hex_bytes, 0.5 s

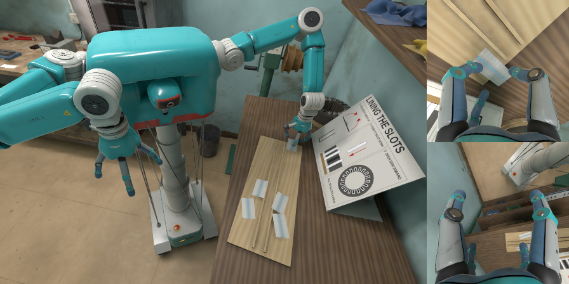R -196 421 322, 0 100 0, 95 0 31, 126, tips 0 -73 123, 72 0 123, 0 72 123, -72 0 123. L 401 658 694, 2 100 7, -93 -1 36, 52, tips 0 33 123, 41 0 123, 0 -33 123, -98 0 106. Base. Camera 1605, 2 71 71, 100 -3 0

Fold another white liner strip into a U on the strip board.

8008008008008008000008008008008008008008008008008008008007668148B27E798D805959800800800800800800800800800800800800800800800
